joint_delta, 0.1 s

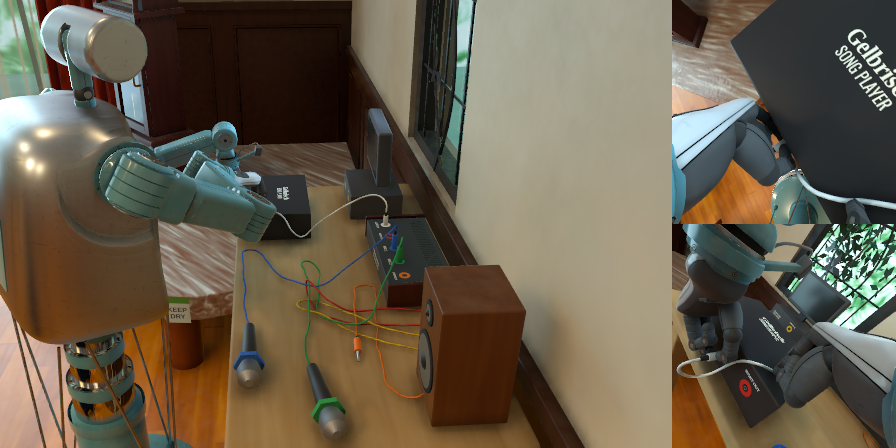R joints 64 -8 -85 82 2 -89 91, 504 133 94, 29 8 -95, 96 -6 28, 0, tips 21 44 80, 18 47 124, 6 43 74. L joints 43 27 -30 88 40 -105 94, 506 217 37, -21 -58 -79, -33 -72 61, 0, tips 16 -37 105, 18 -57 108, 7 -45 62. Torso joints 303. Base. Camera -313 -1253 862, 55 70 -46, 79 -62 1

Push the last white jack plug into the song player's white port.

R505503496497522501498500t500500500i503485493m500500500 L492506503510503504497500t505480487i505521485m500500500 B500500500
